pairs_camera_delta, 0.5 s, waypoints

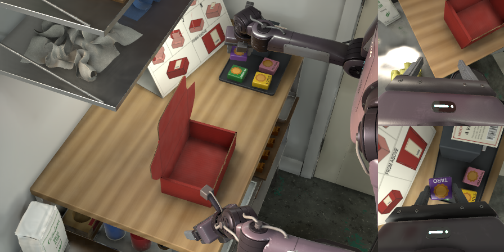R 168 -252 1818, -3 30 95, 99 12 0, 55. L 39 252 1396, -35 19 92, 80 -44 40, 89. Base. Camera 2135, 0 -66 -76

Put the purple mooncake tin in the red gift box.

R: position x=-20 y=+97 z=-105 rotation rx=+0.5 ry=-19.6 rz=-26.4 grip=-6 | L: position x=-1 y=+0 z=+0 rotation rx=+0.0 ry=+0.0 rz=+0.0 | base forward=+0 left=+0 turn_left=+0.0
